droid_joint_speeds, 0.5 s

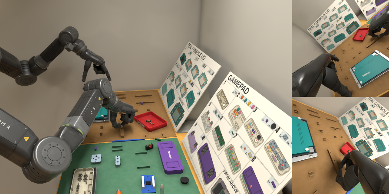R joints 44 18 -52 94 26 -75 31, 514 -23 15, 0 0 -100, 92 39 0, 0, tips 17 35 107, 19 54 109, 7 45 63, -10 42 56, -22 41 51. L joints 33 37 -15 115 44 -93 13, 479 248 130, 0 0 -100, -96 29 0, 72, tips 15 12 123, 16 -106 123, 7 -43 75, -10 -41 66, -21 -38 59. Torso joints 332. Base. Camera 279 -889 538, 33 85 -41, 93 -36 -1

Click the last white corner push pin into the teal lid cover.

[-0.01, -0.21, -0.11, 0.23, -0.19, -0.33, 0.24, 1.00, 0.000, 0.000, 0.000, -0.001, 0.002, 0.000, 0.000, 0.000, 0.000, 0.000, 0.002, -0.001, 0.000, 0.000, 0.000, 0.00, 0.00, 0.00, 0.00, 0.00, 0.00, 0.00, 0.25, 0.000, 0.000, 0.000, 0.000, 0.000, 0.000, 0.000, 0.000, 0.000, 0.000, 0.000, 0.000, 0.000, 0.000, 0.000, 0.000, 0.000, 0.000, 0.000]
